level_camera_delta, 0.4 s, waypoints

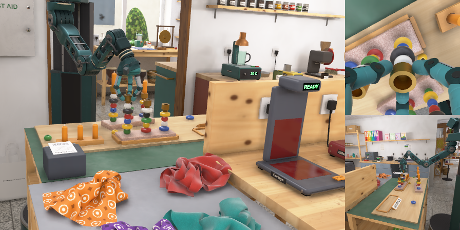R -159 327 1485, 1 100 0, -86 0 51, 32, tips 0 -24 153, 20 12 153, -22 13 153. Base. Camera 525, 2 26 97, 100 -6 0

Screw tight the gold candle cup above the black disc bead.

R500501501499439501507t500496500i503502499m498501499 B500500500
